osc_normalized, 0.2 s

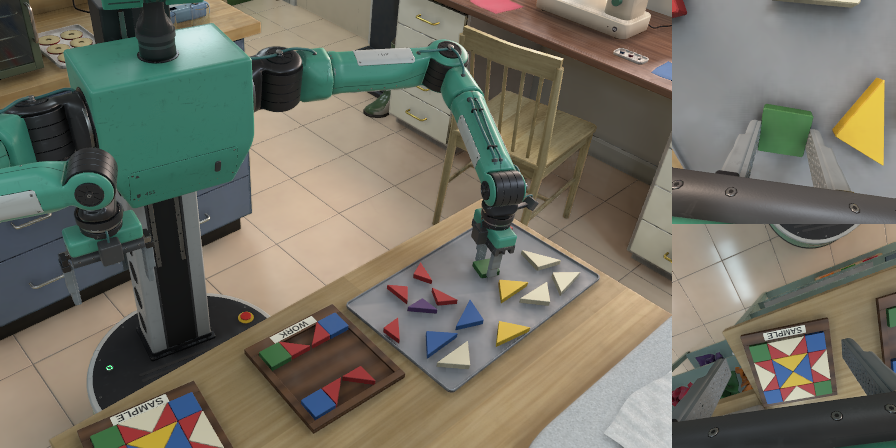R 443 -233 1042, 0 0 -100, 0 100 0, 110. L 499 555 804, -1 0 -100, 98 -21 -1, 45. Base. Camera 1350 -375 1853, -67 41 -62, 50 86 4

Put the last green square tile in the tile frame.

[0.000, 0.000, 0.000, 0.000, 0.000, 0.000, -1.00, -0.003, -0.004, 0.068, 0.000, 0.000, 0.000, 0.29, 0.000, 0.000, 0.000]
